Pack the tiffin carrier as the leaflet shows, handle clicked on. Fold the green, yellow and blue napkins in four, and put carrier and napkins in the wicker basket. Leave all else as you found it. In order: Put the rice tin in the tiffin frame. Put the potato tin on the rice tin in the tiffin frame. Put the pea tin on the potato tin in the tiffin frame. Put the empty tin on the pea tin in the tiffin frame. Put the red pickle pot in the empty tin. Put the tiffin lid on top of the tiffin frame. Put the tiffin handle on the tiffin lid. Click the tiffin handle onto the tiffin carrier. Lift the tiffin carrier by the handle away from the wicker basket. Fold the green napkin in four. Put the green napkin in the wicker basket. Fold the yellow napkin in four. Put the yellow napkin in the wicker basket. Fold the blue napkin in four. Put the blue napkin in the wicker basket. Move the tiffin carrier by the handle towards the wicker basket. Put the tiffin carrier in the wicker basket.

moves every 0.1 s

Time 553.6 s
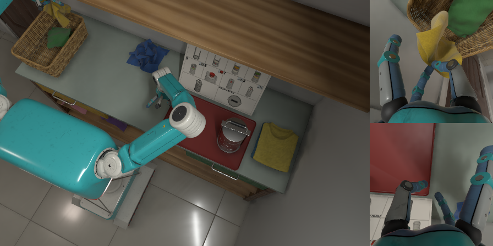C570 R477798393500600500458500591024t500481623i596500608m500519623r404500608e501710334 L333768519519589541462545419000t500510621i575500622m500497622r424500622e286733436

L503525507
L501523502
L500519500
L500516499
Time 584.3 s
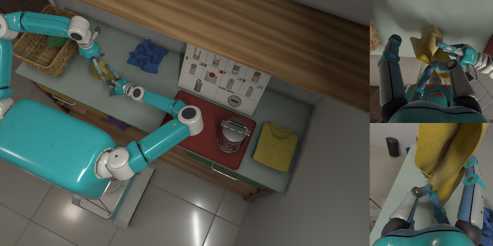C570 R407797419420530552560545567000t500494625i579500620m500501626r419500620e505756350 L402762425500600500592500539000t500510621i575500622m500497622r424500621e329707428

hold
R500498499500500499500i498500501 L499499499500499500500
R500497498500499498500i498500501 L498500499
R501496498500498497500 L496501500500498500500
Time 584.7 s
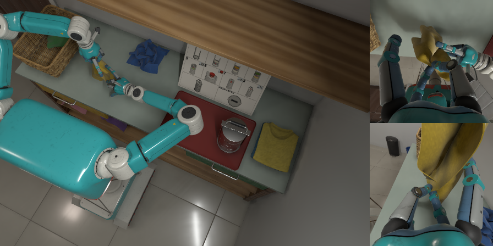C570 R408797419420532551560544567000t500494625i577500622m500501626r418500620e505754351 L401762425500600500592500540000t500510621i575500622m500497622r424500621e329707428

R501496499501498495500 L496502501
R502495499501497494500 L495503501500498499500
R502494498501496493500 L494503501500497499500
R502495498501496492500 L494503501500496500500
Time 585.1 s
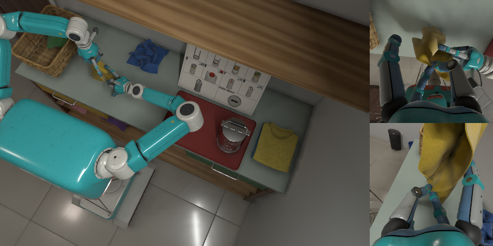C570 R409795418421538548560538570000t500494625i576500622m500501626r418500619e504747352 L399764426500600500590500543000t500510621i575500622m500497622r424500621e327708429

R501494498501497492500 L494504501500496500500
R502494498501497492500 L494504501500496500500
R502494498501496492500 L494504501500497500500
R502494498501496492500 L494504502500497500500
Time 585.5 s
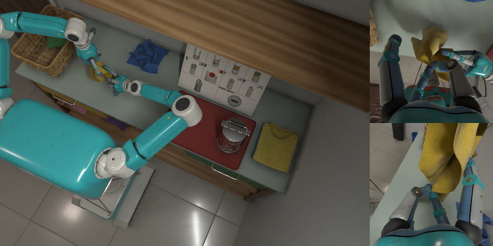C570 R409794418423546544561530574000t500494625i576500622m500501626r418500619e501736353 L397766427500600500588500548000t500510621i575500622m500497622r424500621e325708430

R502494498501496493500e495485501 L494504502500496500500
R502495498501496493500e496487500 L494504501500496500500
R503494499502497492500e493484501 L494504501501497500500
R502494498502496492500e492482501 L494503501501497500500
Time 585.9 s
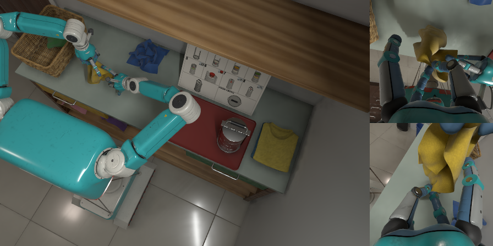C570 R411792417427554541559522577000t500494625i576500622m500501626r418500619e499729353 L395769428500600500585500553000t500510621i575500622m500497622r424500621e322709431

R501494498501496492500e492483501 L494503501500497500500
R501494498501496492500e492484501 L494504501500496500500
R502495498501497492500e492484500 L494504502500496500500
R502494498501497493500e492484500 L494504502500497500500
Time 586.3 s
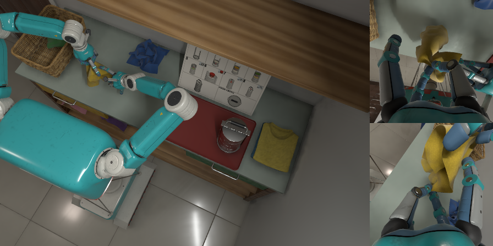C570 R412791416431562538557514581000t500494625i576500622m500501626r418500619e495722353 L392771429500600500582500557000t500510621i575500622m500497622r424500621e320709431

R502494498501496493500e491484500 L494504501500497500500
R502494499501496492500e491485500 L494503501500496500500
R502495498501496492500e491486500 L494504501500496500500
R502495498501497493500e492487499 L495503501500497500500
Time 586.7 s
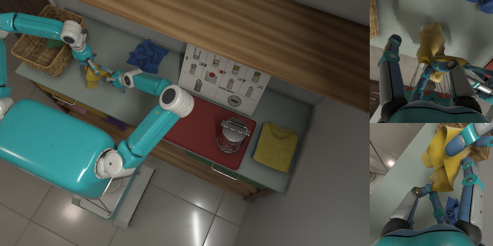C570 R413789416436569535553507584000t500494625i576500622m500501626r417500619e492715353 L390773430500600500579500562000t500510621i575500622m500497622r424500621e318710432

R502495498501497494500 L495503501500498500500
R501496498501498495500 L496502501500498500500
R500496499501498496500 L497501500500498500500
R500497499501498497500 L497501500
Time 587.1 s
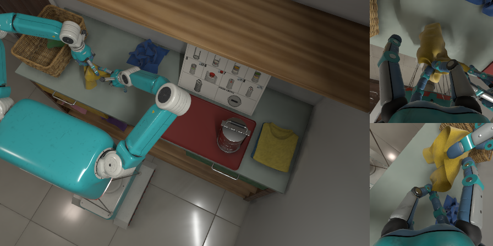C570 R413788415441573533551502586000t500494625i576500622m500501626r417500619e489712353 L388775431500600500577500564000t500510621i575500622m500497622r424500621e316711432

R501497499501499497500 L498501500501499500500
hold
hold
hold
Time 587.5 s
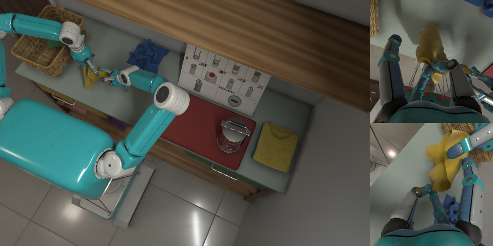C570 R414787415442575533550500587000t500494625i576500622m500501626r417500619e488710353 L388775431500600500576499565000t500510621i575500622m500497622r424500621e316711432

hold
hold
Lt500484489i505500498m500523479r496500498
Lt500499497i512500494m500502494r487500493
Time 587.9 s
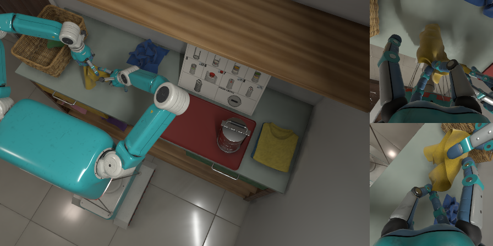C570 R414788415442574533550500587000t500494625i576500622m500501626r417500619e488710353 L388775431500600500576499565000t500510621i575500622m500497622r424500621e316711432

Lt500511502i515500491m500483501r483500490
Lt500514503i511500493m500479502r485500491
Lt500514504i511500492m500478504r489500492
Lt500506501i508500494m500489502
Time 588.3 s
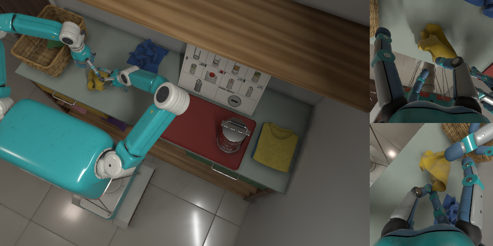C570 R414788415442574533550500587000t500494625i576500622m500501626r417500619e488710353 L388775431500600500576499565028t500522623i590500613m500481623r407500611e316711432

Li506500495
Li503500497
hold
hold
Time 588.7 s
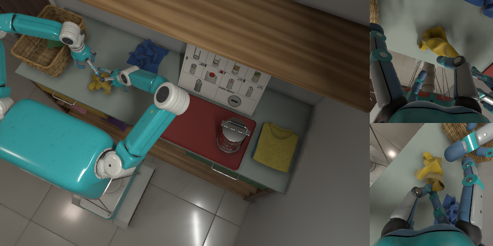C570 R414788415442574533550500587000t500494625i576500622m500501626r417500619e488710353 L388775431500600500576499565033t500523623i596500609m500477623r404500609e316711432

Lm500501500
hold
hold
R500497499499499499500 L498498499499499499500
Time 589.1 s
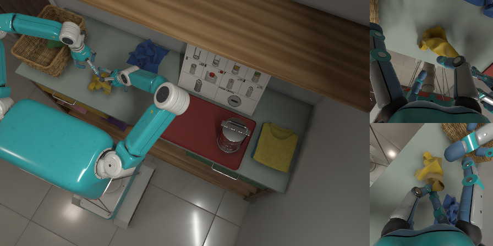C570 R414788415442574533550500587000t500494625i576500622m500501626r417500619e488710353 L388775431500600500576499565032t500523623i596500608m500477623r404500609e316711432

R501495499 L497499500499497498500
R502493498499500497500 L496499500498496498500
R502491498498500496500 L495499500498496497500
R502489498498499495500 L493499501497494496500
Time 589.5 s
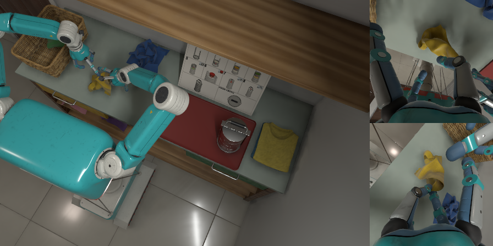C570 R415785415445577531549500587000t500494625i576500622m500501626r417500619e487708352 L386775431504600498573499569032t500523623i596500608m500477623r404500609e313711433

R503488498497499494500 L491499502496493495500
R504487498497499494500 L491500501496493495500
R504487497497499494500 L492500501497492495500
R504487497497499494500 L492499501497492495500
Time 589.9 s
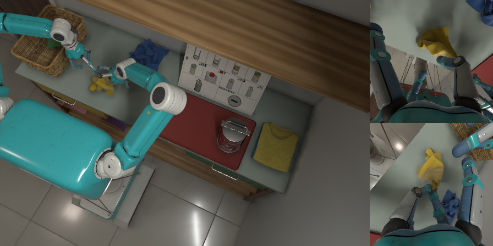C570 R417781414451583527548500588000t500494625i576500622m500501626r417500619e485704350 L383776432512599493565498576032t500523623i596500608m500477623r404500609e305713433

R504488498497499494500 L492499501496492495500
R504488498497499494500 L491500502496493496500
R504487498497499494500 L492500502496493496500
R504487497497499493500 L492499501496492495500
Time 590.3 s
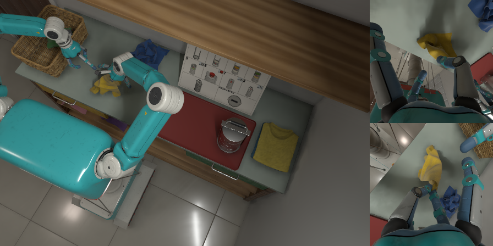C570 R419776413458588522546500589000t500494625i576500622m500501626r417500619e483701349 L380776433519598489555499583032t500523623i596500608m500477623r404500609e298715433

R503488497497498493500 L492499501496492495500
R503487498497498494500 L492501500497493495500
R504487498497499494500e491491498 L494502500497493495500
R504488498497499494500e490490498 L495502499496493494500
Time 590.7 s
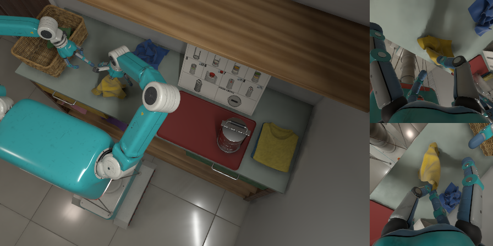C570 R421771412467593517544500590000t500494625i576500622m500501626r417500619e480698348 L377777434528595486545499589032t500523623i596500608m500477623r404500609e291717432

R504487497497499494500 L496502498496495493500
R504487497497499494500 L498504497497497492500
R504487498497499494500 L500505496497498491500
R503487498497499494500 L500506496496499491500
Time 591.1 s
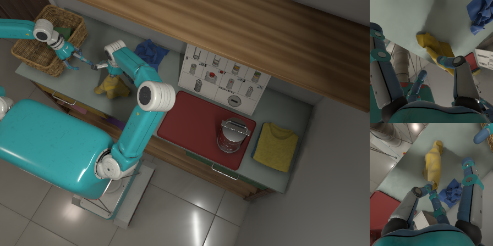C570 R423766411475596512543500590000t500494625i576500622m500501626r417500619e476694348 L377779433540590483540500592032t500523623i596500608m500477623r404500609e284721431

R503486498497499494500 L501506495496499491500
R503486498497499494500 L502507494497498491500
R502485498498499494500 L502507494497499491500
R502484498498500495500 L501507495497499491500
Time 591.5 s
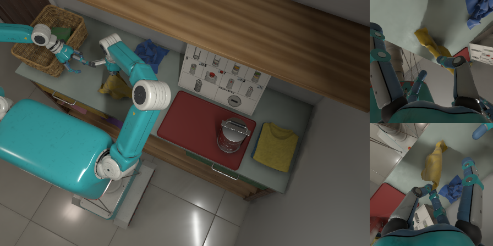C570 R424761411483598507542500591000t500494625i576500622m500501626r417500619e473692348 L378782431552583479539499592032t500523623i596500608m500477623r404500609e280725430

R502484498498500496500 L501507495497498491500e491508498
R502484498499500497500 L502507494496498491500e491508498
R502483498499500497500 L502507494496499491500
R501482498499500496500 L502508494497499491500
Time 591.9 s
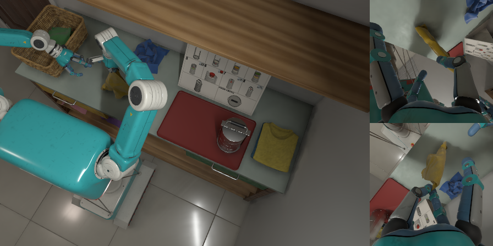C570 R426754410488599505542500591000t500494625i576500622m500501626r417500619e470690347 L379786429563574476537500593032t500523623i596500608m500477623r404500609e276729430

R501483499498500496500 L502507494497499491500
R501482499498500497500e491494498 L502507494496498490500
R501482499499500497500 L502507495496498490500
R500482498499500497500e496498500 L501508494497499491500
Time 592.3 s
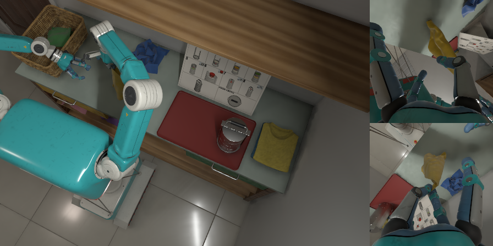C570 R426747410493600503542500591000t500494625i576500622m500501626r417500619e467688346 L380789426573563473534500594032t500523623i596500608m500477623r404500609e272735430

R501482498499500497500e500502503 L502507494497499491500
R501484499499500497500e498501503 L502506495497499492500
R501486499499500497500 L502506496497499493500
R500487499499500498500 L501505496498499494500
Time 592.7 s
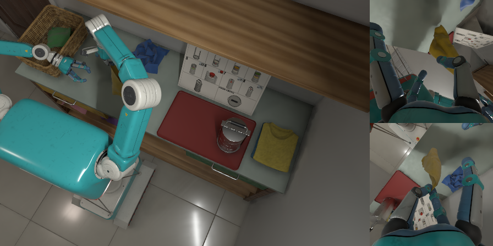C570 R427740409498600501542500591000t500494625i576500622m500501626r417500619e466688347 L381792424580553472533500594032t500523623i596500608m500477623r404500609e270742429

R500489499499500498500 L501503496498499495500
R501492499 L501502497499499496500
R500494499 L500501498499500497500
L500500498
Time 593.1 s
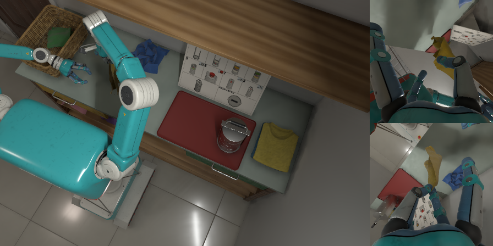C570 R427737409499600500542500591000t500494625i576500622m500501626r417500619e464687347 L381794423584547472532500595032t500523623i596500608m500477623r404500609e268747429

L500500499500500500500
L500499499
hold
hold
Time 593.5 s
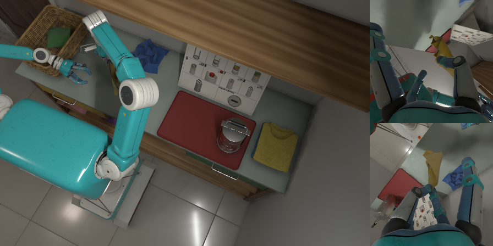C570 R427737409499600500542500591000t500494625i576500622m500501626r417500619e464687347 L382794423584547472532500595032t500523623i596500608m500477623r404500609e268747429

hold
hold
R500498499
hold
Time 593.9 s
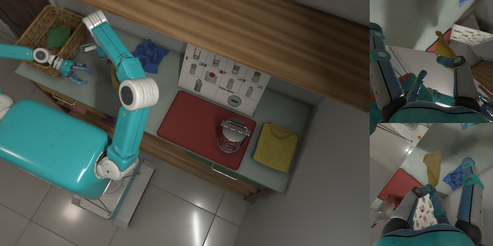C570 R427737409499600500542500591000t500494625i576500622m500501626r417500619e464687347 L381794423584547472532500595032t500523623i596500608m500477623r404500609e268747429

hold
hold
hold
hold
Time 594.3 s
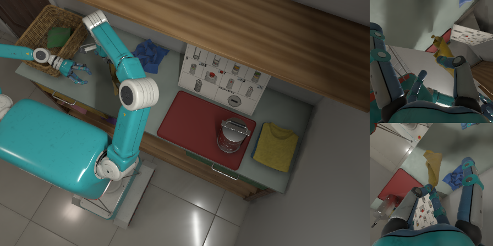C570 R427737409499600500542500591000t500494625i576500622m500501626r417500619e464687347 L381794423584547472532500595032t500523623i596500608m500477623r404500609e268747429

hold
hold
hold
hold
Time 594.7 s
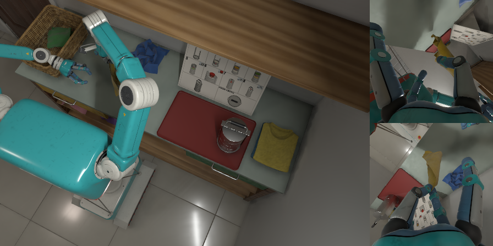C570 R427737409499600500542500591000t500494625i576500622m500501626r417500619e464687347 L381794423584547472532500595032t500523623i596500608m500477623r404500609e268747429

hold
hold
hold
hold
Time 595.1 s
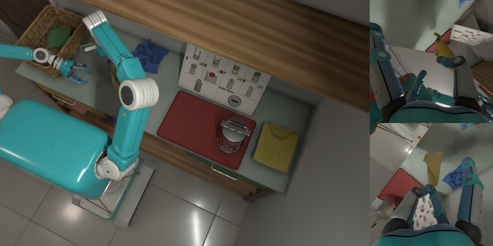C570 R427737409499600500542500591000t500494625i576500622m500501626r417500619e464687347 L381794423584547472532500595032t500523623i596500608m500477623r404500609e268747429

hold
hold
hold
hold
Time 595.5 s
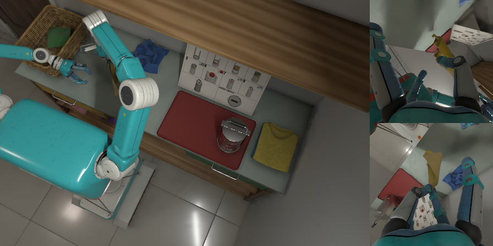C570 R427737409499600500542500591000t500494625i576500622m500501626r417500619e464687347 L381794423584547472532500595032t500523623i596500608m500477623r404500609e268747429

hold
hold
hold
hold
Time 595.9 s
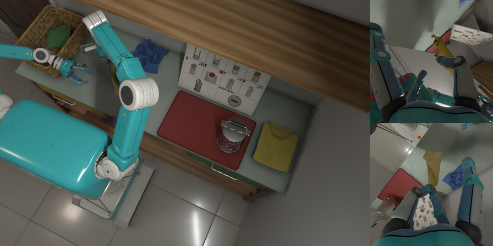C570 R427737409499600500542500591000t500494625i576500622m500501626r417500619e464687347 L381794423584547472532500595032t500523623i596500608m500477623r404500609e268747429

hold
hold
hold
hold
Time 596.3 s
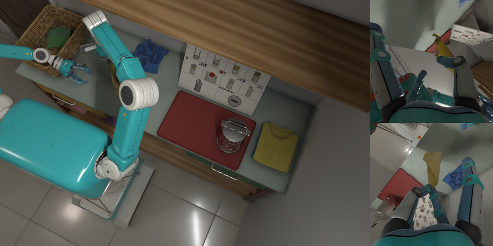C570 R427737409499600500542500591000t500494625i576500622m500501626r417500619e464687347 L381794423584547472532500595032t500523623i596500608m500477623r404500609e268747429

hold
hold
hold
hold
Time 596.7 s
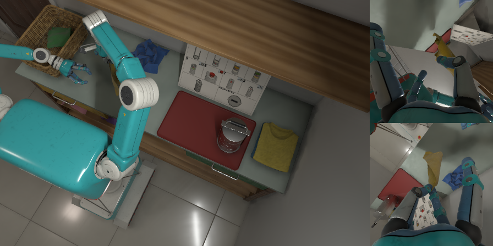C570 R427737409499600500542500591000t500494625i576500622m500501626r417500619e464687347 L381794423584547472532500595032t500523623i596500608m500477623r404500609e268747429

hold
hold
hold
hold
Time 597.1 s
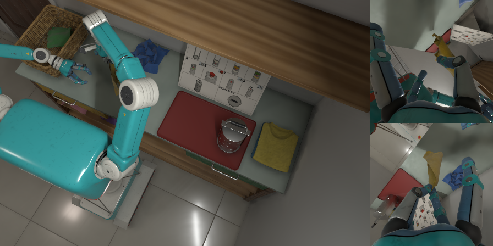C570 R427737409499600500542500591000t500494625i576500622m500501626r417500619e464687347 L381794423584547472532500595032t500523623i596500608m500477623r404500609e268747429

hold
hold
hold
hold
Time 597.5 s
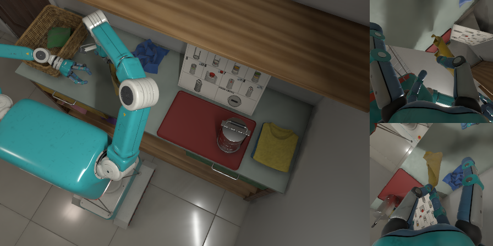C570 R427737409499600500542500591000t500494625i576500622m500501626r417500619e464687347 L381794423584547472532500595032t500523623i596500608m500477623r404500609e268747429

hold
hold
hold
hold
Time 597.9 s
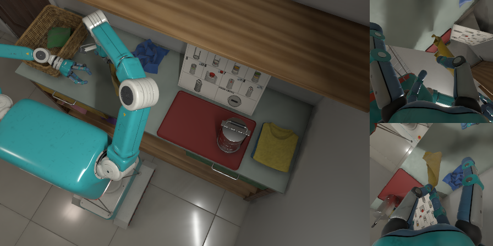C570 R427737409499600500542500591000t500494625i576500622m500501626r417500619e464687347 L381794423584547472532500595032t500523623i596500608m500477623r404500609e268747429

hold
hold
hold
hold
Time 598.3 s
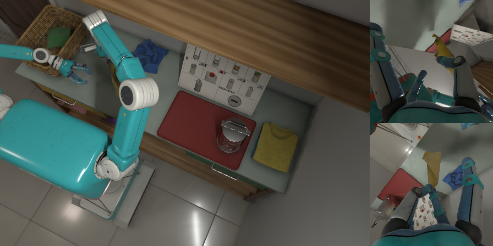C570 R427737409499600500542500591000t500494625i576500622m500501626r417500619e464687347 L381794423584547472532500595032t500523623i596500608m500477623r404500609e268747429

hold
hold
hold
hold
R499499499500501500500
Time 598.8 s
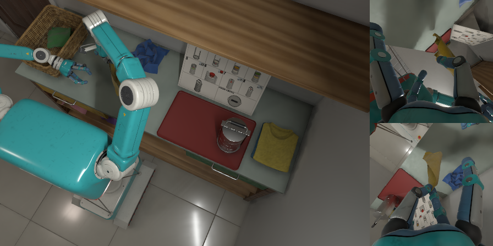C570 R427737409499600500542500591000t500494625i576500622m500501626r417500619e464687347 L381794423584547472532500595032t500523623i596500608m500477623r404500609e268747429

R499499499500502500500
R500499499500503500500
R500498499500504500500
R499498499500505500500
